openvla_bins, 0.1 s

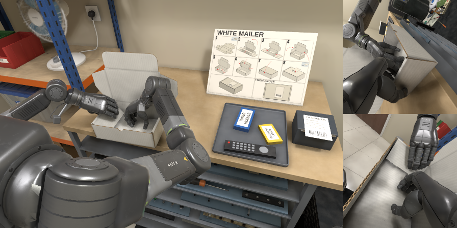R -136 46 930, 7 77 63, -93 -18 32, 44, tips 15 17 123, 21 75 125, 4 77 125, -13 78 122, -27 80 109. L -263 5 949, 28 34 90, -94 -9 32, 35, tips 16 -24 124, 20 -74 125, 4 -73 125, -13 -70 122, -27 -72 110. Base. Camera 1470, -7 -78 -62

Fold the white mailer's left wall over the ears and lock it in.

128 128 128 128 128 128 120 128 128 128 128 128 128 128 128 128 128 128 128 128 128 128 128 129 130 139 126 129 52 128 127 128 128 129 128 128 129 128 128 128 128 128 128 128 128 128 128
